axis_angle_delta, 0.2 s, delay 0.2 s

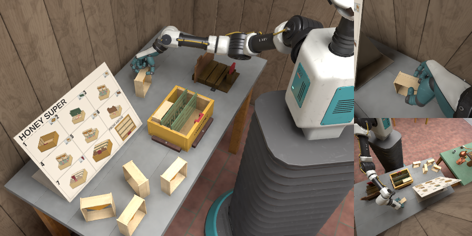R 534 -513 98, 18 45 -87, 92 -38 0, 19, tips 17 22 107, 17 70 108, 6 44 68, -10 40 61, -21 40 55. Base. Camera 508 672 1163, -7 -65 -76, -99 11 0

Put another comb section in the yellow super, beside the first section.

position: 0.0 0.1 1.8; gripper: 0.5; thumb: 0.0 0.6 -0.2; index: 0.1 -0.7 -0.2; middle: 0.0 0.0 -0.4; ring: 0.0 0.1 -0.4; little: 0.0 0.1 -0.3
base: 0.0 0.0 0.0
